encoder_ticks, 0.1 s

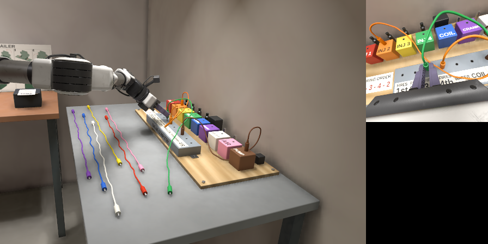R joints 21 93 -101 106 -141 62 81, 814 315 80, 71 29 -64, 37 -93 0, 11. Torso joints 624. Base. Camera 839 -816 443, 4 94 -33, 100 -2 6
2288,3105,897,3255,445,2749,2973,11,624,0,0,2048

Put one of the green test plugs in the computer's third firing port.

2287,3099,893,3253,437,2748,2976,0,624,0,0,2048
